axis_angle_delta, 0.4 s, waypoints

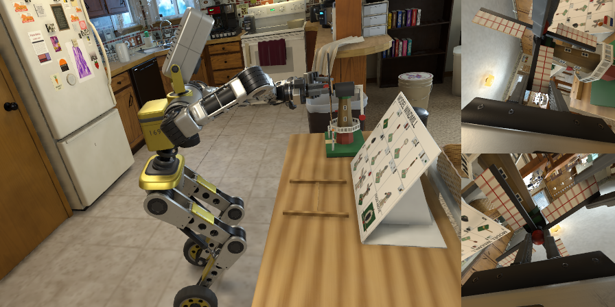R 601 -20 248, 98 -22 3, 20 93 30, 24. L 649 87 223, 60 -79 8, 1 -10 -100, 39. Base. Camera 291 -1251 624, -7 90 -43, 99 0 -16

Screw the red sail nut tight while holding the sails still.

right position: 0.0 -0.2 0.0; rotation: 0.98 -0.21 0.03 51.2; gripper: 1.8
left position: 0.0 0.1 0.0; rotation: 0.62 -0.07 0.78 0.3; gripper: 2.8
base: 0.0 0.0 0.0
